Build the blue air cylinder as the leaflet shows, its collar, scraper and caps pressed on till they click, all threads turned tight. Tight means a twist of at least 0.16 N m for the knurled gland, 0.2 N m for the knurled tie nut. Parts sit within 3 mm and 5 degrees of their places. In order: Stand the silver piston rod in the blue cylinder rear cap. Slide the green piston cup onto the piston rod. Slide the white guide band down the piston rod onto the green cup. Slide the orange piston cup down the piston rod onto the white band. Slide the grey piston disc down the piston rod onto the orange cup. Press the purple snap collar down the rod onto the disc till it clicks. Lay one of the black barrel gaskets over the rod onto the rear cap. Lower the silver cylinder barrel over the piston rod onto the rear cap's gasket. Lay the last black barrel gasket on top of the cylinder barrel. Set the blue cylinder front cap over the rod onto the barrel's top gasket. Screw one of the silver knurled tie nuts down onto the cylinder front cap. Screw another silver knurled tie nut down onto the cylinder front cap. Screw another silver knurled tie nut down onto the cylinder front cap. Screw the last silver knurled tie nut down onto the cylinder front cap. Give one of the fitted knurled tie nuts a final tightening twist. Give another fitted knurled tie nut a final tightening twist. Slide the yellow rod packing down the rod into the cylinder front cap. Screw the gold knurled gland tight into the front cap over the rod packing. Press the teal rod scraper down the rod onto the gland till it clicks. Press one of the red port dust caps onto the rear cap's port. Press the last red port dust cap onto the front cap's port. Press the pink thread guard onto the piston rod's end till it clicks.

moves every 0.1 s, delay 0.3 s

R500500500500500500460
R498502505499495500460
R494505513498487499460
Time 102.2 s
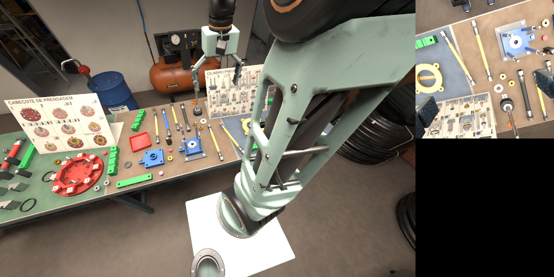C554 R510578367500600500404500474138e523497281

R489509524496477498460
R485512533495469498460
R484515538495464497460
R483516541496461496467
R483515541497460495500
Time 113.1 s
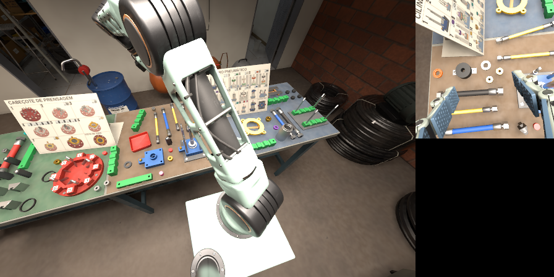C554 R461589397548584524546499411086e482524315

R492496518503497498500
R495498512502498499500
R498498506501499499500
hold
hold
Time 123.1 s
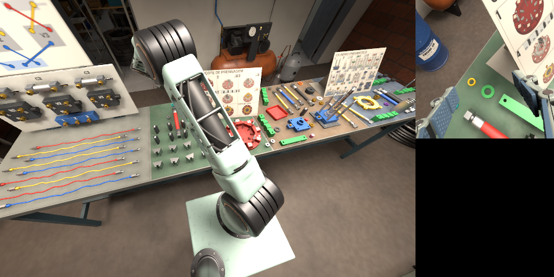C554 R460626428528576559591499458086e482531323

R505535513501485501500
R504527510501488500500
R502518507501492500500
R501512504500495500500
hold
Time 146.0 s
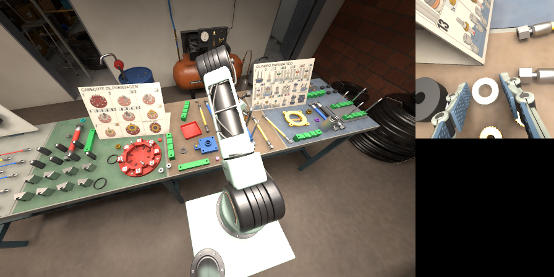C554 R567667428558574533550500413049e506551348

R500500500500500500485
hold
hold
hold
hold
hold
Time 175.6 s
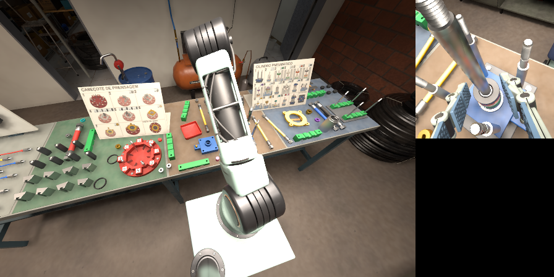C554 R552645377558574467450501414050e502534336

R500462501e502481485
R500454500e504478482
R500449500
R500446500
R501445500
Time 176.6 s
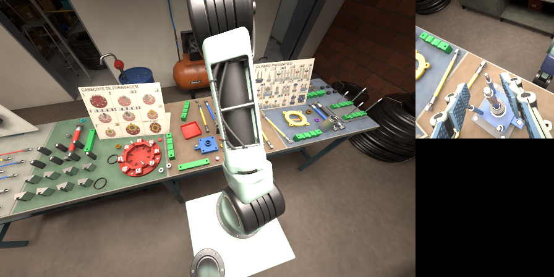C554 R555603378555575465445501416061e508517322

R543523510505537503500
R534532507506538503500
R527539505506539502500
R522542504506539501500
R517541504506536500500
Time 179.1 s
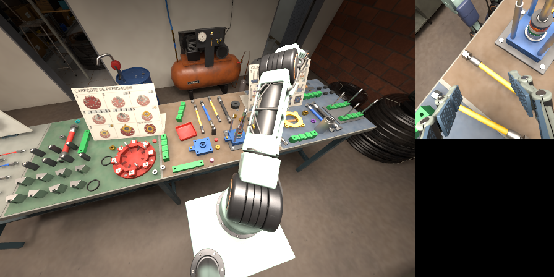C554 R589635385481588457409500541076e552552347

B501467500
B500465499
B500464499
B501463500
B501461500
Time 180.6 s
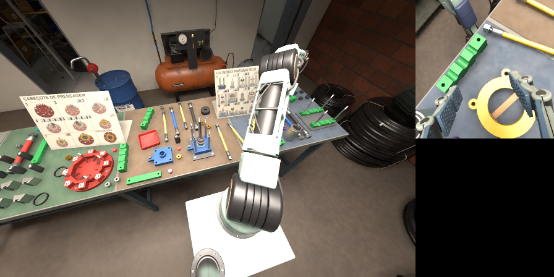C554 R589635385481588457409500541076e552552347

B500476500
B500480500
B501484500
B501486500
B500490500
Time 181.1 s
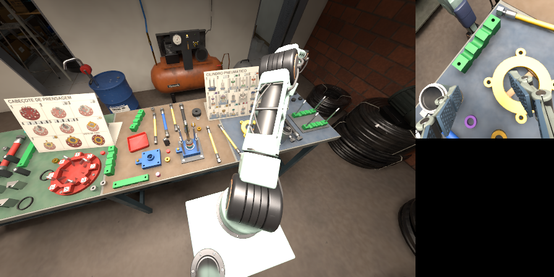C554 R588635385481588457409500541076e551552347

B500493500
hold
hold
hold
hold
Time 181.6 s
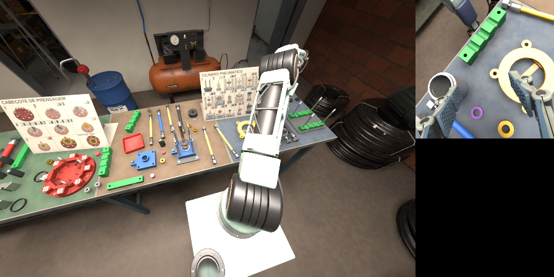C554 R589635385481588457409500541076e552552347

hold
R510500503500503500500
R521501506501507500500
R531507508502514499500
R535513509503520498500
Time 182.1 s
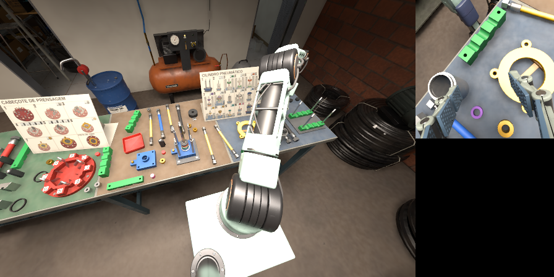C554 R590635386481588457409501542076e554553347

R528519507504525497500
R517524505504527497500
R507523502503524497500
R501520501503519497500
R498514500502513498500
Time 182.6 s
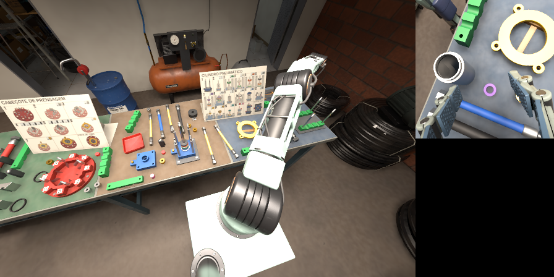C554 R604643390470591471432501573076e569564345

R498509500501508498500
R500505500501504499500
hold
hold
hold
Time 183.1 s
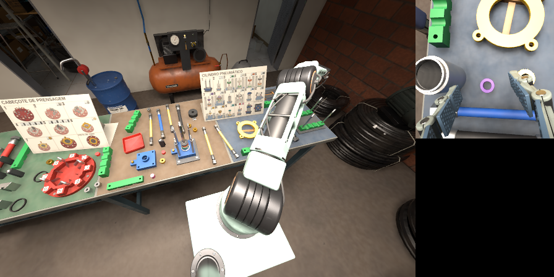C554 R604650390467593481450500586076e567560344

R499509499500499500462
R499519498
R499525498500500499500
R499525498
R499523499
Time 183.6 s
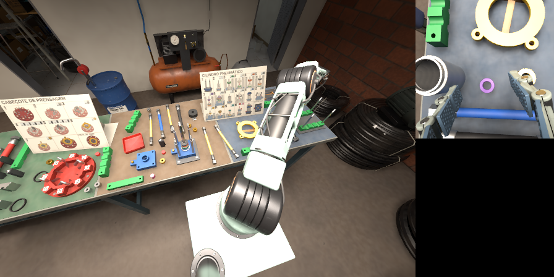C554 R604654389467593481449500586069e567562344

R500522500
R500517500
R500511500
R500505500
hold
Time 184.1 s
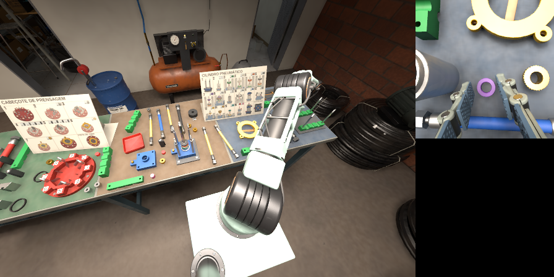C554 R604666389468593481449500586038e568567345

hold
hold
R500500500500500500481
hold
hold
hold
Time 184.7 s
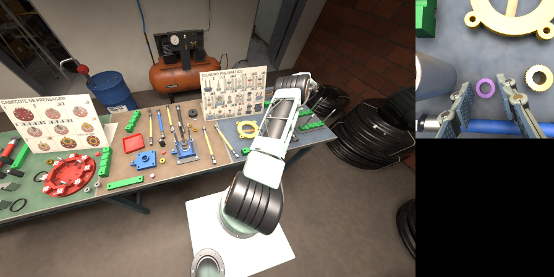C554 R604667389468593481449500586037e568568346

hold
hold
hold
hold
hold
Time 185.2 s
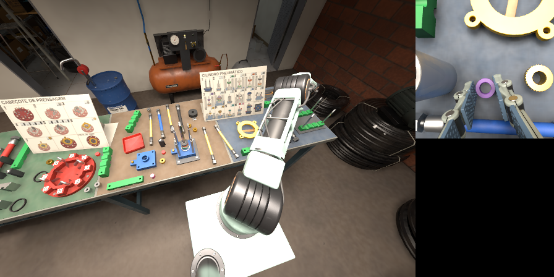C554 R604667389468593481449500586029e568568346

hold
R500489500
R499477500
R495465499500499500500
R488459497499498500500e484470498
R474463493499496500500e472463499
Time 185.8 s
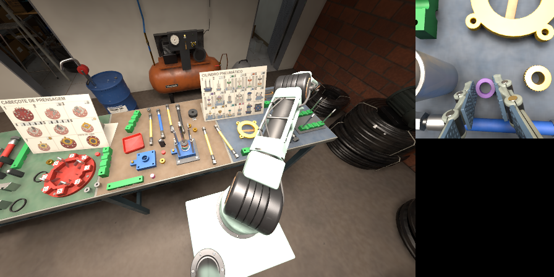C554 R604662389468593482450500586028e567565345

R460470489499495500500e464458497
R453476487499494500500e462459493
R452477487499494501500e463462490
R453478487499494501500
R453478487499494501500
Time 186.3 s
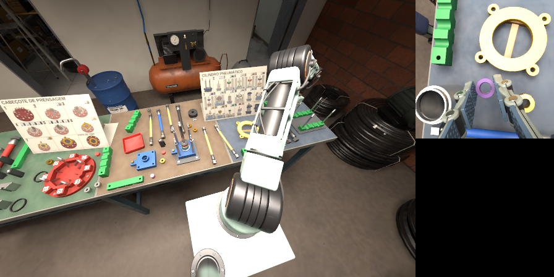C554 R588644384470593480443500583028e552543343

R452478487499493500500
R452478487499493500500
R452478488499494501500
R452477487499494501500
R453478487500494501500
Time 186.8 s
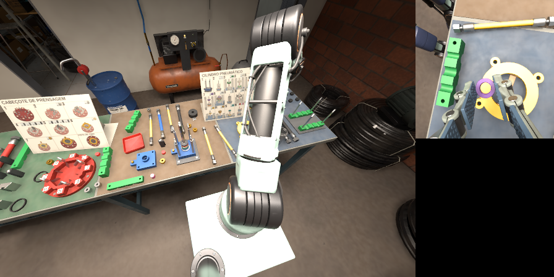C554 R563633377473593476434500575028e534526334

R453478487500494500500
R452478488499494500500
R452478488499494501500
R452478487499494501500
R452478487499494501500
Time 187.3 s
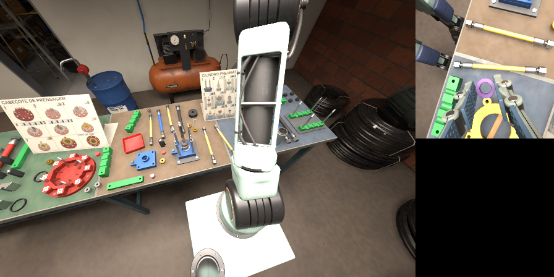C554 R537621370476593473426500567028e522513320

R452480487499494500500
R451481487500495500500
R450483486500495501500
R450485486499495501500
R450486487499496501500
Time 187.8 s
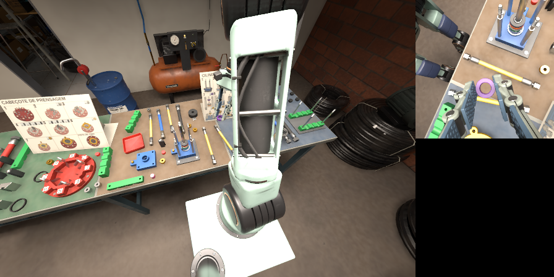C554 R510610363479593470419501559028e516506306

R449488488500496501500
R453490487500497501500e488499490
R458492489500497500500
R465494491
R473496493500499501500
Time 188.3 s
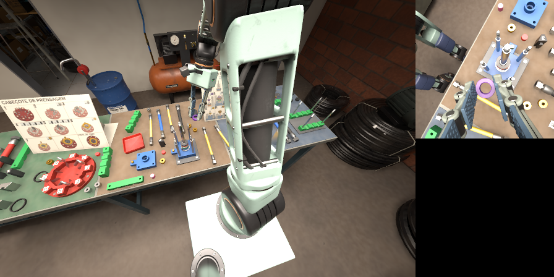C554 R484603356481593468415500552028e510503298

R482497495
R489498497500499501500
R495499498
hold
R500500500
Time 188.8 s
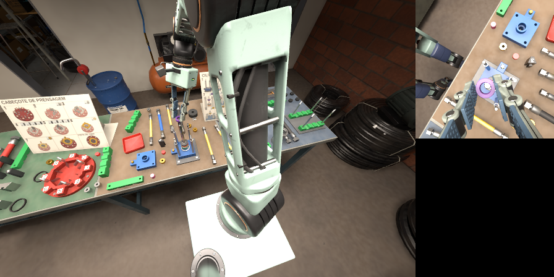C554 R470600352481593468413500550028e507503297

hold
R500502500
R502509500
R503517500
R502518500
R500515500
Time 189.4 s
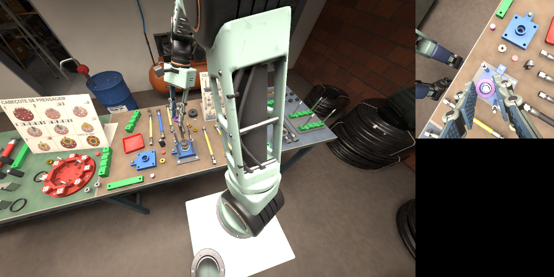C554 R470601352481593468413500550028e507504297

R500512499
R500510500
R500511500
R500517500
R500527500
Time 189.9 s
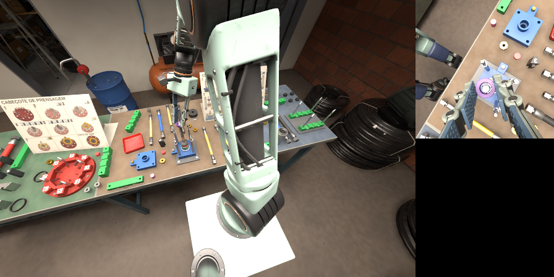C554 R471609351481593468413500550028e506505299

R500537500
R500543500
R501544500
R500539500
R500530500
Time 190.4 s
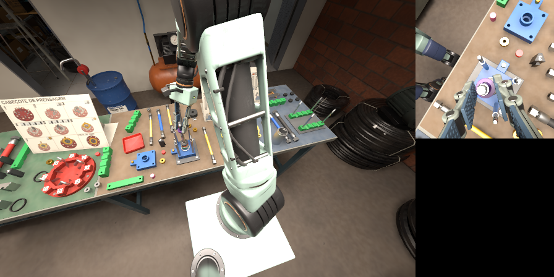C554 R470623352481593467413500550028e501509306

R500521500
R501515499
R501512499
R500512499
R500510500
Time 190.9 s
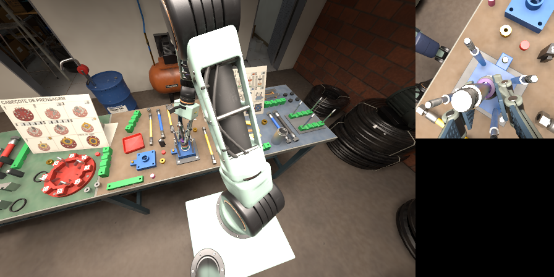C554 R470640352481593468413499550028e498515313

R500513499
hold
hold
hold
R500508499
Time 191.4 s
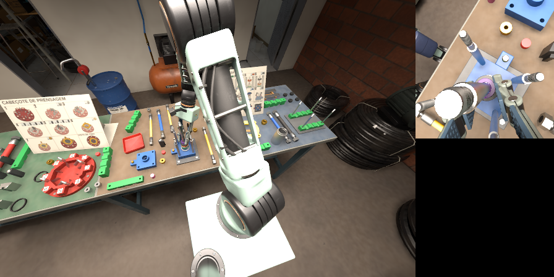C554 R470643353480592467413499550028e497516316

R500504499
R500501499
R500499499501500499500
R500498499
hold
hold
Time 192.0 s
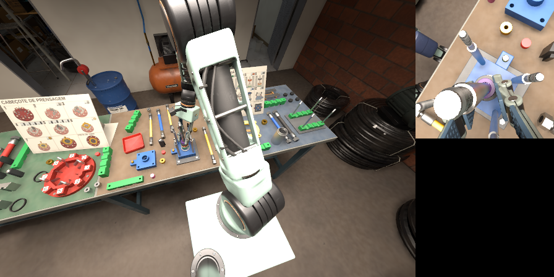C554 R470643352481593468413499550028e497515314

R501499500499500500510
hold
R500499500
hold
hold
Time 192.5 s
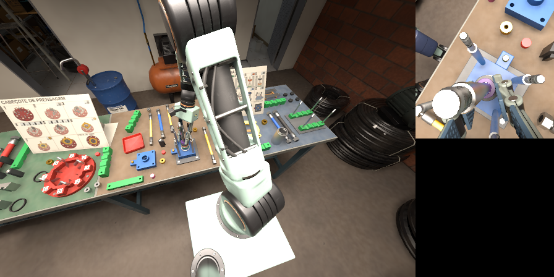C554 R471642352481593468413500550035e498515314

hold
R500489500
R500476500
R500463500
R500454500
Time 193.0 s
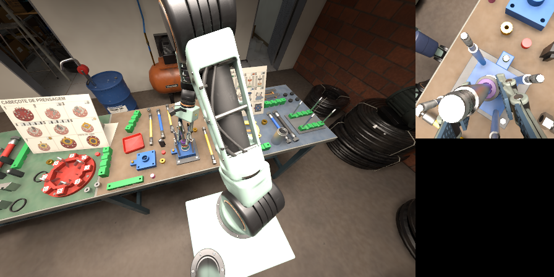C554 R471641351481593468413500550039e498515313

R500448500
R500447500500500500540
R497447499499500500540
R491451498499502500540
R474474494497506501540
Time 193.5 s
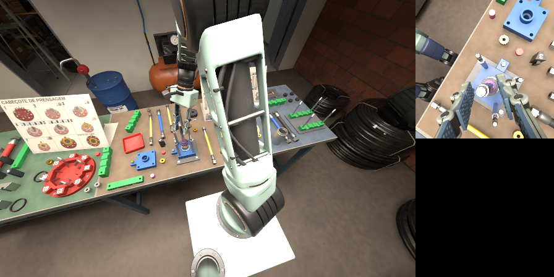C554 R471616352481593468413499550040e505506301

R457498489495510502540
R448514487495511503500e482506504
R447516487495511504500
R448516486496512504500
R449516487496512504500
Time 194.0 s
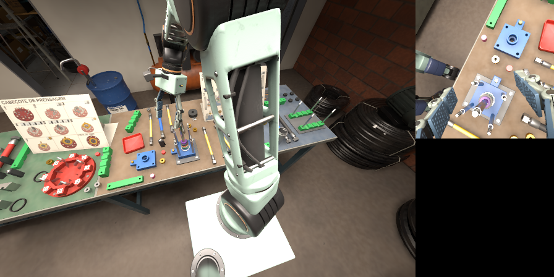C554 R454605347475591466420500561103e503505298

R448516486496513505500
R446516487497513505500
R447516487497513505500
R447516487497512505500
R448517487497512506500
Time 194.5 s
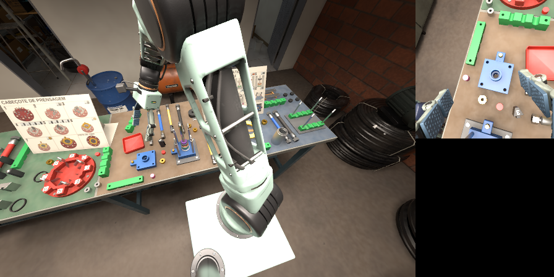C554 R426614340461586467436501577103e494509300

R448516487498512506500
R448516487498513505500
R448516487498513505500e478512498
R448516487498512506500e478514498
R448516488499512506500
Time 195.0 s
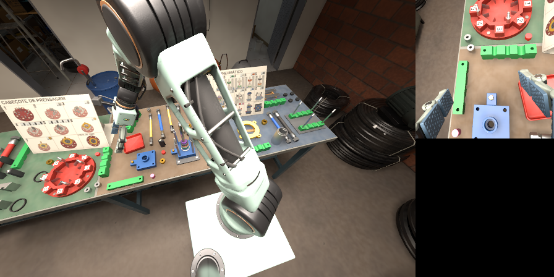C554 R398622332447580472454501589103e484515301

R448516488499513506500
R448516488499513506500
R449516487499512506500
R450516488500512506500
R451515488500512506500
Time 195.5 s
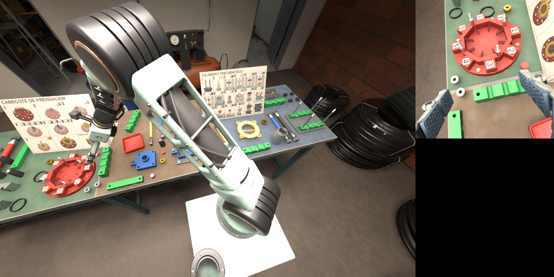C554 R369630325434573482475501597103e472523300

R456514490500511505500e479522498
R463511492500509505500e481520497
R472508494501507504500e486516498
R480506496501505503500
R488504499500503501500
